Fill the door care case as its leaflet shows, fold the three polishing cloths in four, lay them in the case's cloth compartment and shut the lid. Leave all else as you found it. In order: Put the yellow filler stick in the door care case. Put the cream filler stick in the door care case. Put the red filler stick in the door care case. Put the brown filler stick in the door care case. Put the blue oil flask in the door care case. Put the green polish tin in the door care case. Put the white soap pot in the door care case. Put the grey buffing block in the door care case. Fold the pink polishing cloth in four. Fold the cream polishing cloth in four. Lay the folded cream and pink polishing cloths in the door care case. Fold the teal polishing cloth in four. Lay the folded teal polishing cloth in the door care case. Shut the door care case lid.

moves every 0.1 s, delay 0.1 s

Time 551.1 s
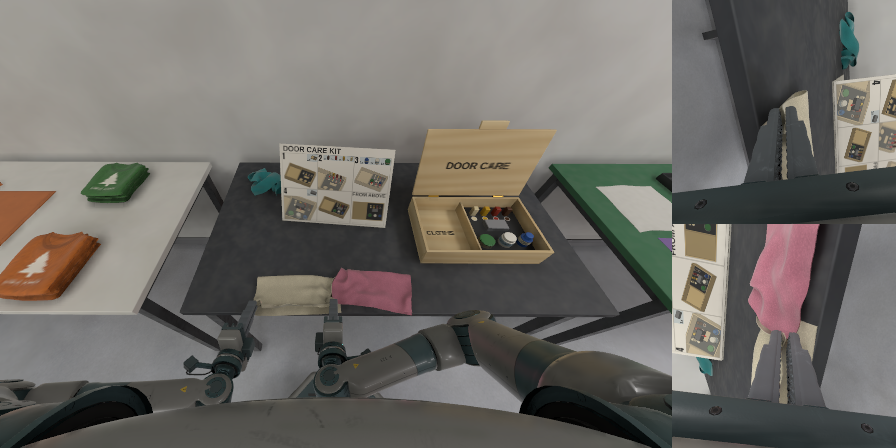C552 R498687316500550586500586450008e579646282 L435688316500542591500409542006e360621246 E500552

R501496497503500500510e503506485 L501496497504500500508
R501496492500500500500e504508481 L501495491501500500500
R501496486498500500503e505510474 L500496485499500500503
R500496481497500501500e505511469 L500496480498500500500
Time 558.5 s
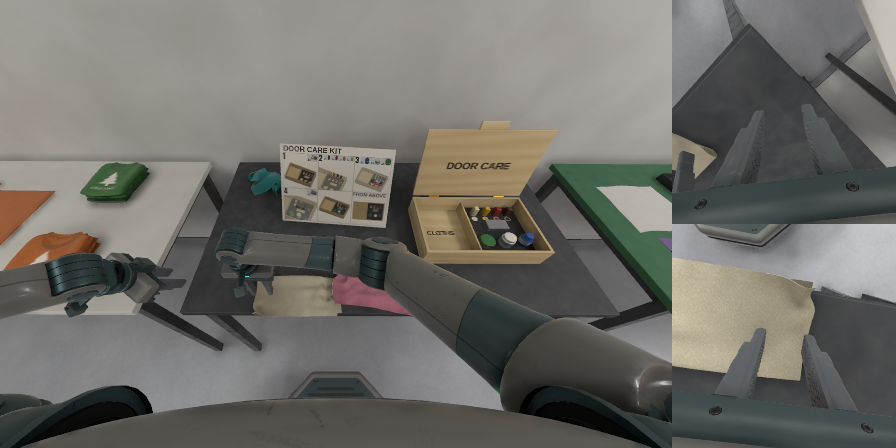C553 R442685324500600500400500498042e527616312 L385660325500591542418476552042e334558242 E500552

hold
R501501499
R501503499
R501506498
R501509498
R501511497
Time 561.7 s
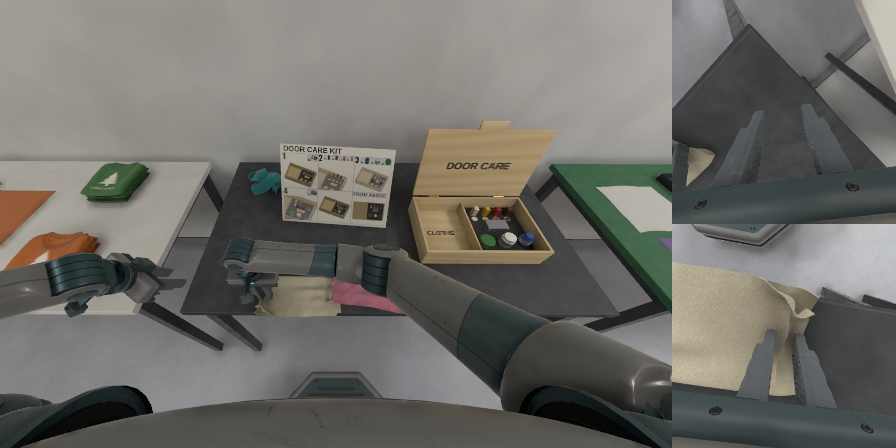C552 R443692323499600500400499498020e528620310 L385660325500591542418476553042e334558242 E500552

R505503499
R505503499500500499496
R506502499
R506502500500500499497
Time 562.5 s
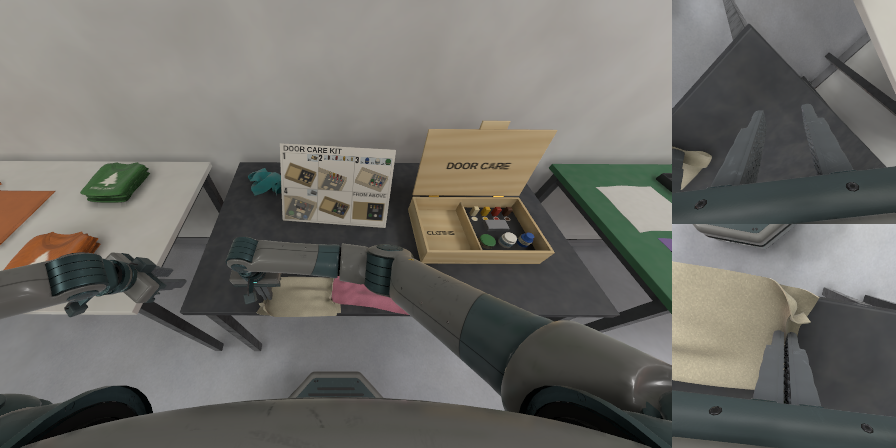C552 R445692323499600500400499498003e530620311 L385660325500591542418476553042e334558242 E500552

hold
hold
R503502499500500499504
hold
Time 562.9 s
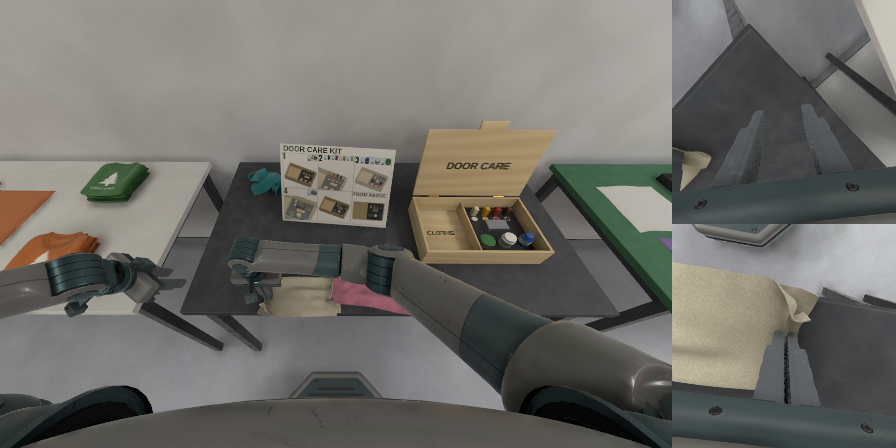C552 R446692323499600500400499499002e531621311 L385660325500591542418476553042e334558242 E500552

hold
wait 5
R502499499500500500500
R504498499500500501500
R506493499500500502500
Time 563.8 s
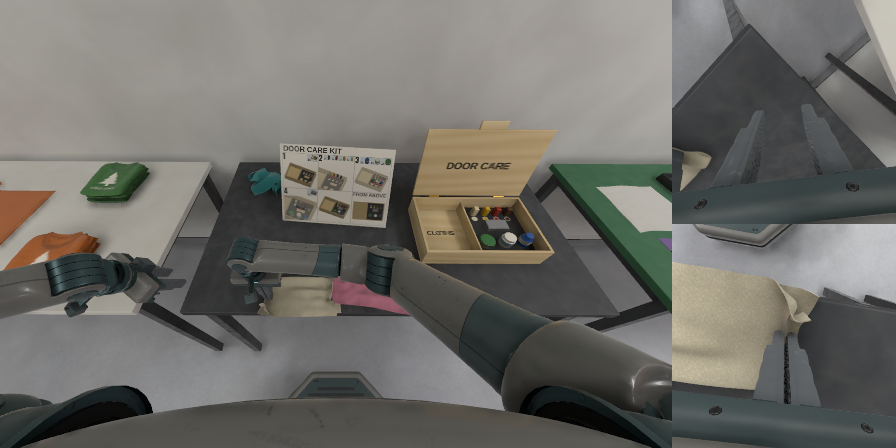C552 R446692323499600500400499498002e530620311 L385660325500591542418476553042e334558242 E500552

R507488499500500503500
R507484500500500504500
R507482499500500505500
R508482499500500505500
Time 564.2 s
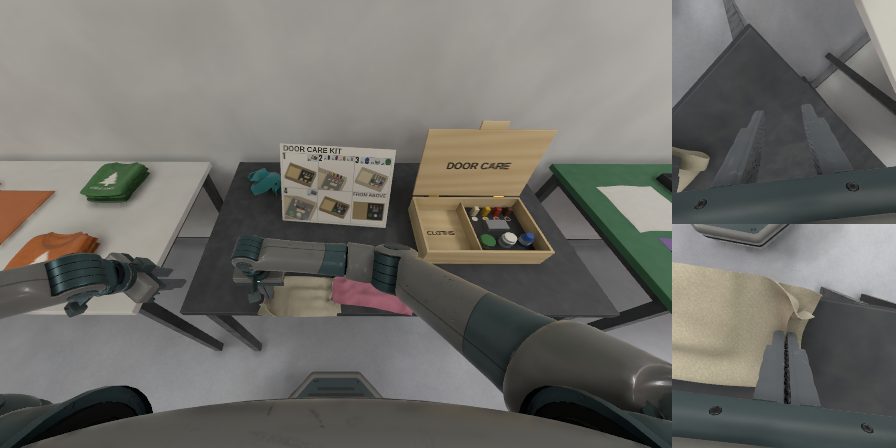C553 R447689323496600500400496498002e534621311 L385660324500591542418476553042e334558242 E500552

R507483499500500504500
R506486499500500503500
R504490499
R502494499500500502500
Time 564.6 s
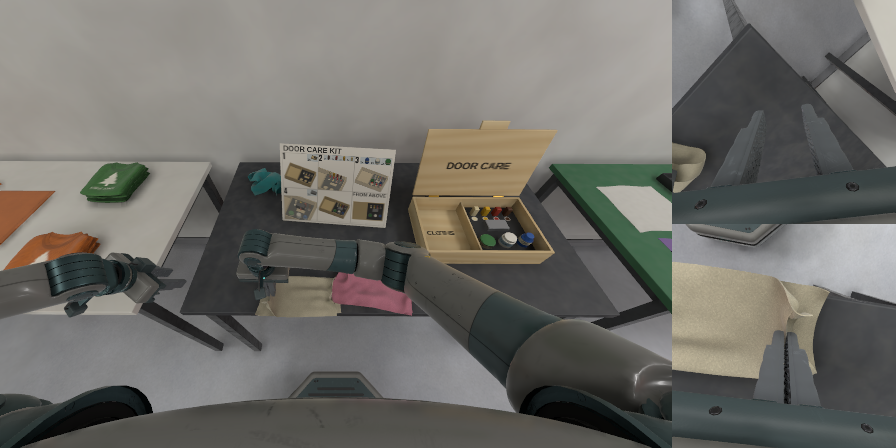C553 R449684323491600500400491498002e540621313 L385660325500591542418476553042e334558242 E500552

R501497499500500501500
hold
R501499499
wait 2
R499501499500500499500
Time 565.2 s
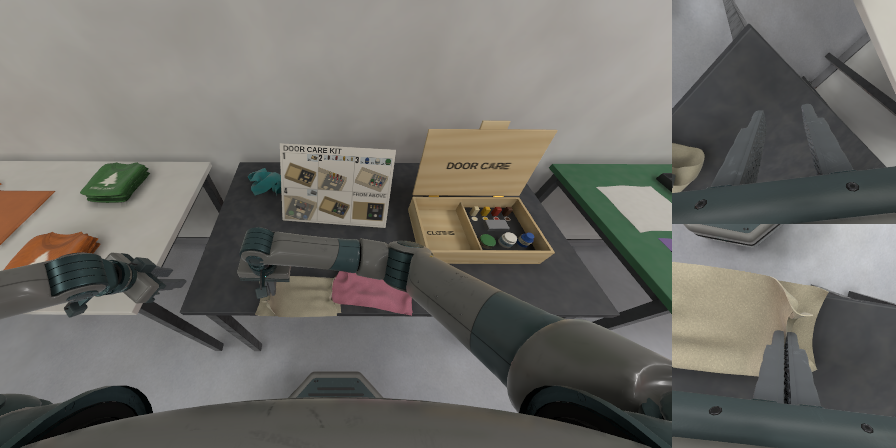C553 R450683323490599500401490498002e541621313 L385660324500591542418476553042e334558242 E500552

R497503500500500497500
R494506500500500495500
R492508499500500493500
R492510499500500494500
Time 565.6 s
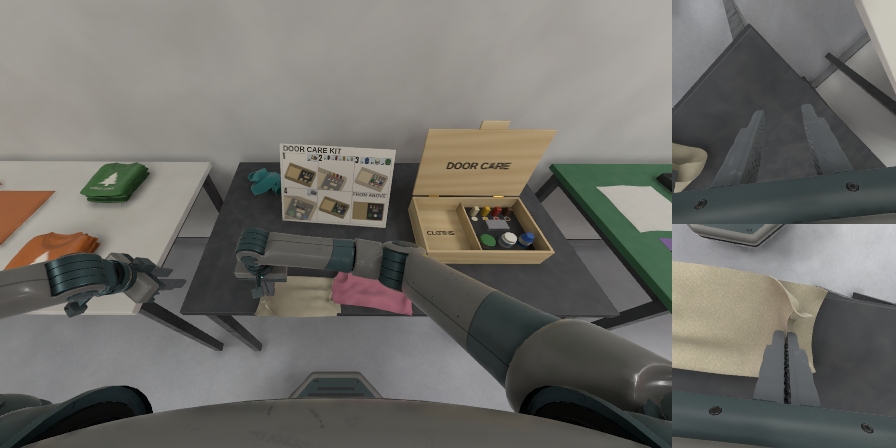C553 R448684323494600500400494498002e538621313 L385660324500591542418476553042e334558242 E500552

R493511499500500495500
R496512499501500497500
R498512499
R499511499
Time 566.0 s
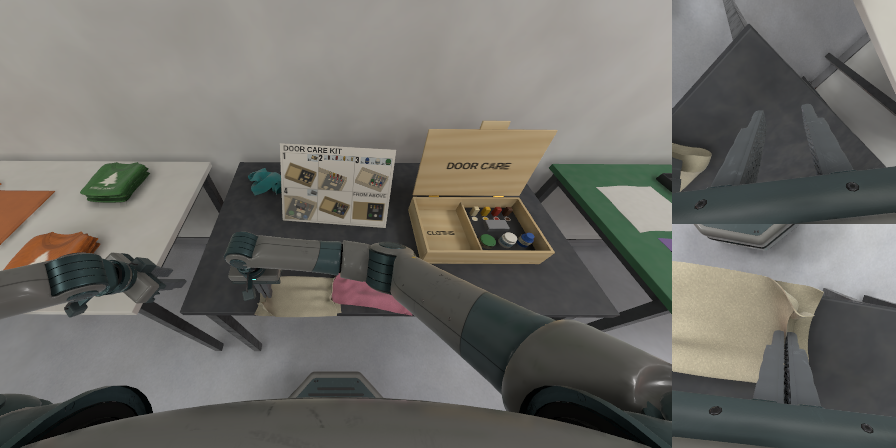C553 R446688323500600500400500498002e531620311 L385660324500591542418476553042e334558242 E500552

R499508499
R500505499
hold
hold
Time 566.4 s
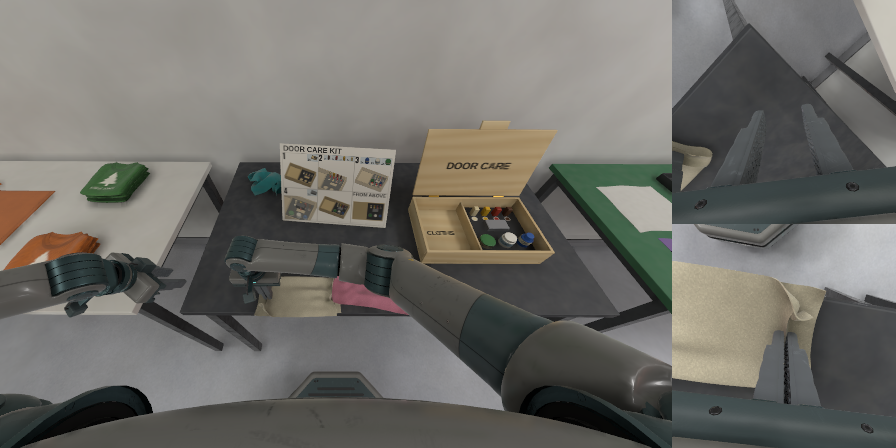C553 R445691323500600500400500498002e530620310 L385660325500591542418476553042e334558242 E500552

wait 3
R500500499
hold
R501501499
R500501499500500500511
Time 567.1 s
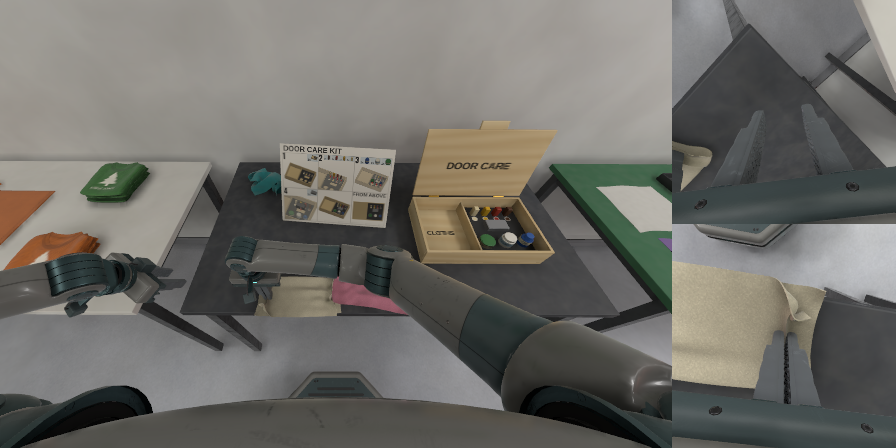C553 R445692323500600500400500498002e530621310 L385660325500591542418476553042e334558242 E500552

R498500499
R496499499500500500505
R495499499
R496500499500500500507
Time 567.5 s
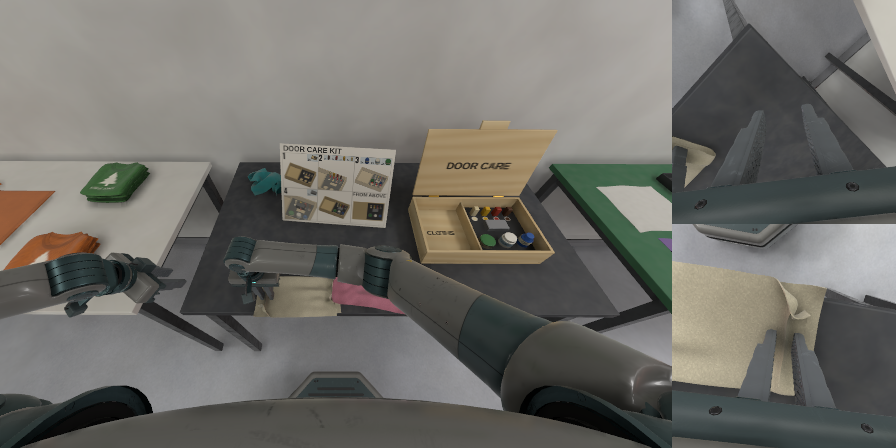C553 R444692323500600500400500498018e529621310 L385660324500591542418476553042e334558242 E500552

R496500499
R497501499500500500506
R496501499
R496501499500500500506
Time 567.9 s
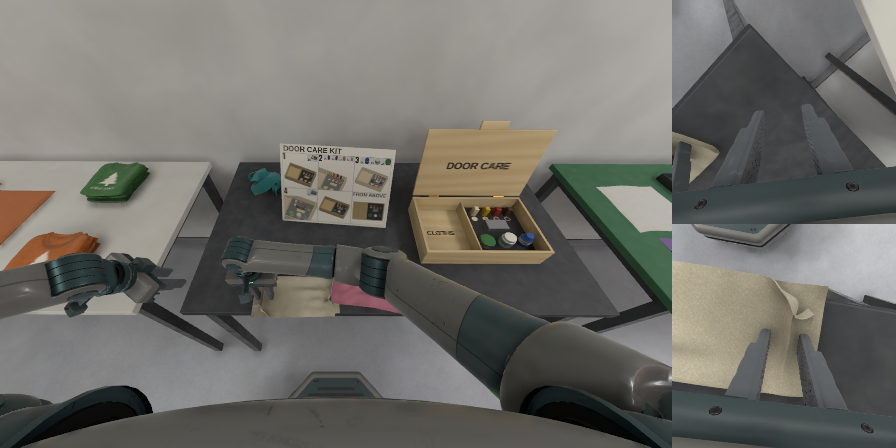C552 R443692323500600500400500498031e527620309 L385660325500591542418476553042e334558242 E500552

R496500499
R496501499500500500506
R496501499
hold
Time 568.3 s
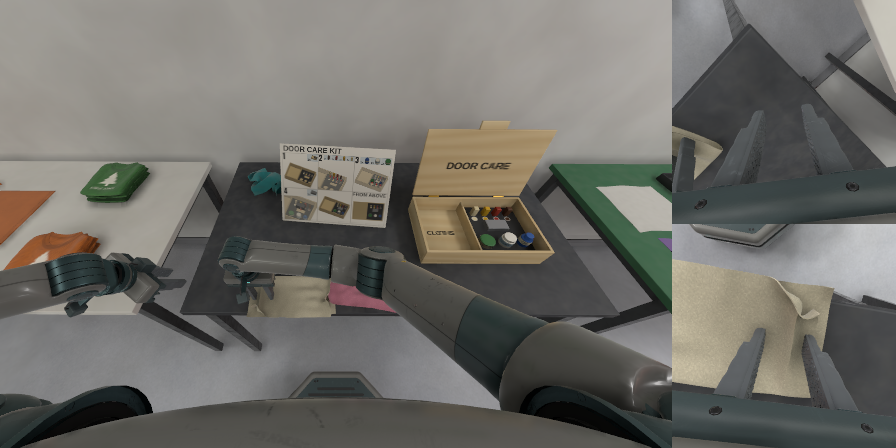C552 R441692323500600500400500498043e525620309 L385660325500591542418476553042e334558242 E500552

hold
hold
R501496499
R501493499
R501485500
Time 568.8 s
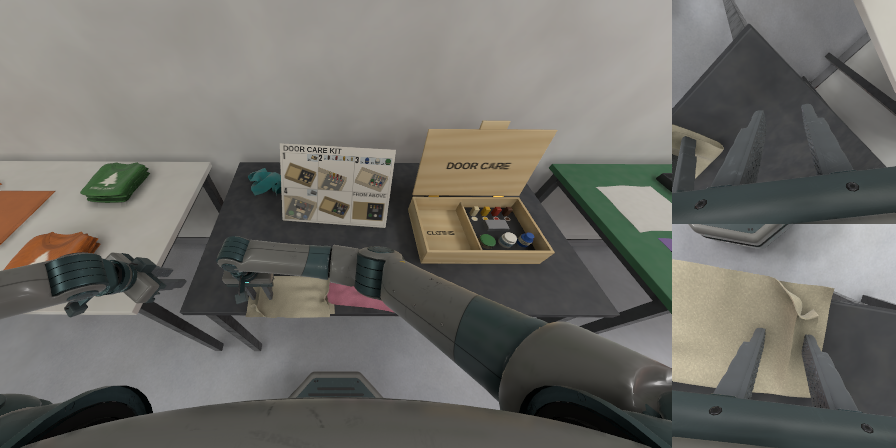C552 R440692323500600500400500498043e524620309 L385660325500591542418476553042e334558242 E500552

R503478501
R506472501
R511471502
R523471505
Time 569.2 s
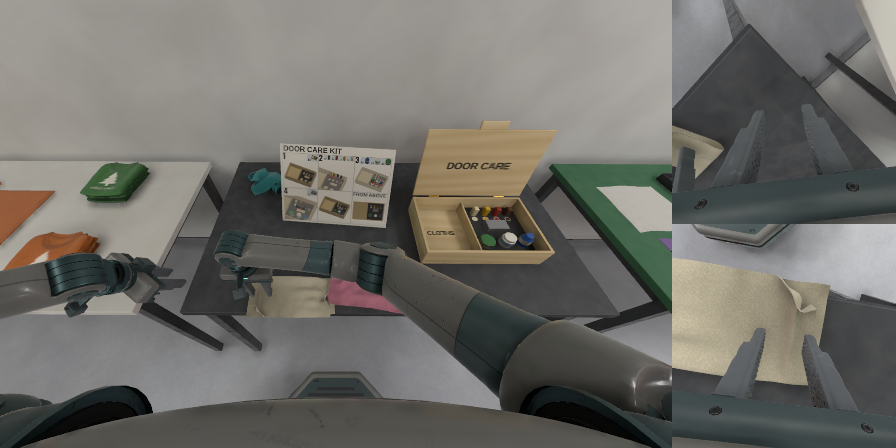C552 R442685323500600500400500498043e526618310 L385660325500591542418476553042e334558242 E500552

R536472507500501500500
R546473508e541496517
R548474509e543495517
R541479507
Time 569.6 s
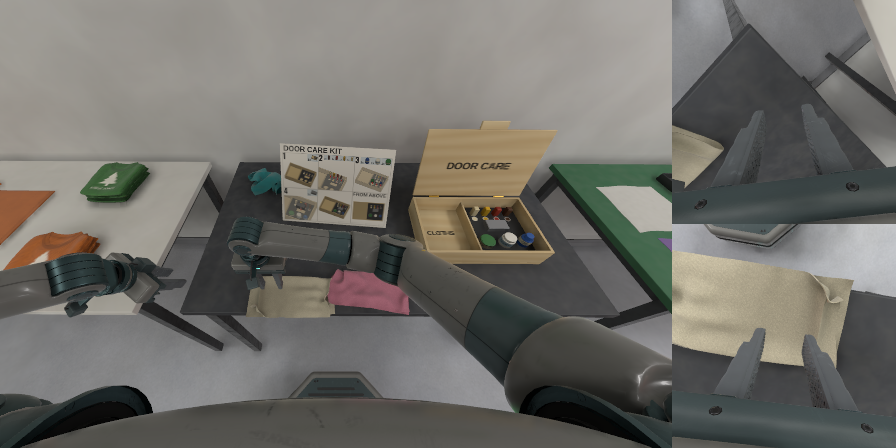C553 R453676326500600500400500499043e536617315 L385660325500591542418476553042e334558242 E500552

R529485505
R516491502
R508495500500501499500
hold
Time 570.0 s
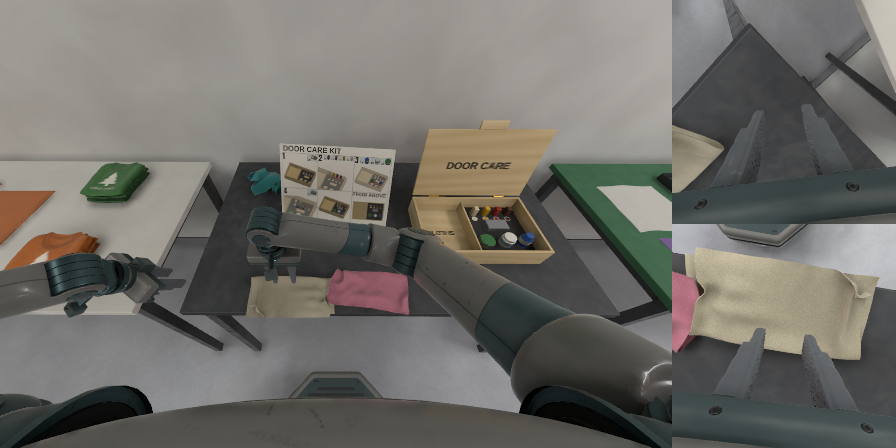C553 R462671328500600500400500499043e546616319 L385660324500591542418476553042e334558242 E500552

hold
R501499500500500500500
hold
R502499499
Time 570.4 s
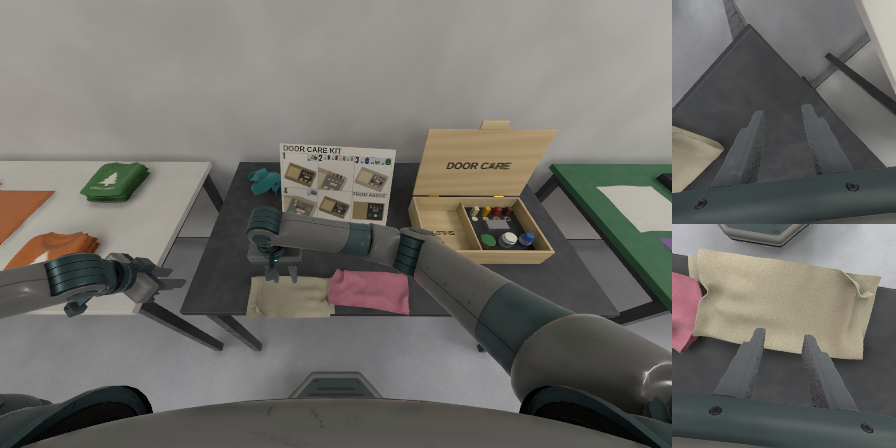C553 R462670328500600500400500500043e546616319 L385660324500591542418476553042e334558242 E500552

R505499499
R514500499500500500505
R527500499500501500500e526495507
R540501500500502500507e540491510
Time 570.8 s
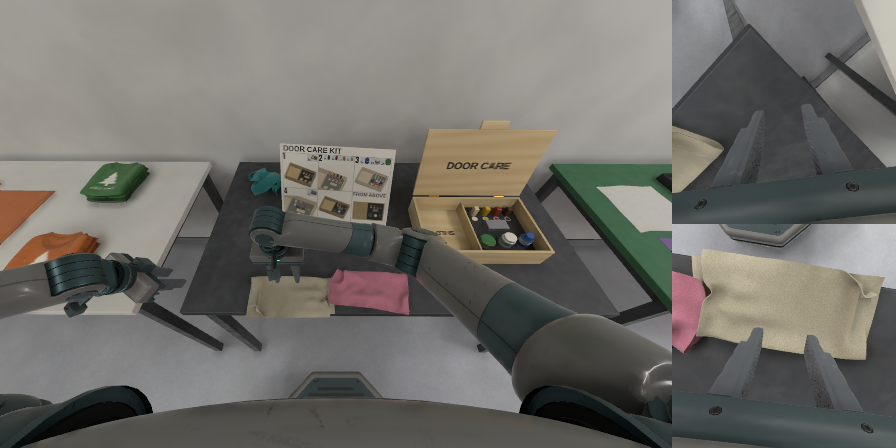C553 R465671328500600500400500500048e548616319 L385660324500591542418476553042e334558242 E500552

R551501500e550492508
R556502500499502500507e554498502
R559502499499502500500e556501497
R559501499499502500506e556500494
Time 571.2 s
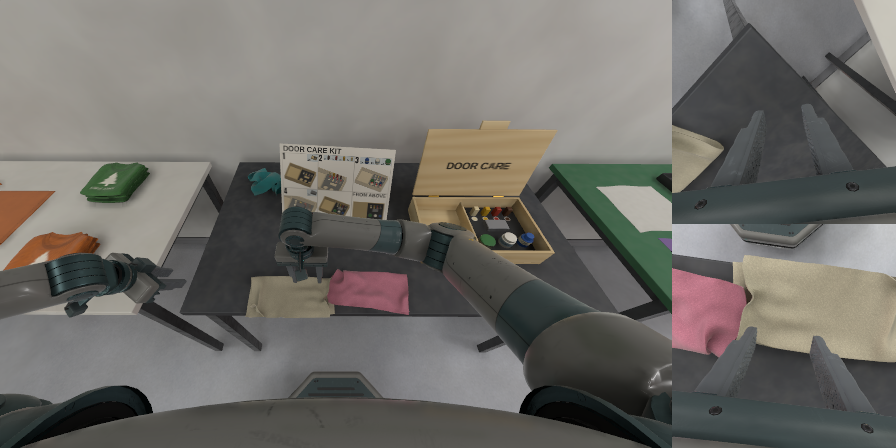C553 R481671328500600500400500502062e563614321 L385660324500591542418476553042e334558242 E500552

R559501499500502500500
R559502500500502500506
R559502500
R558503500499502500506
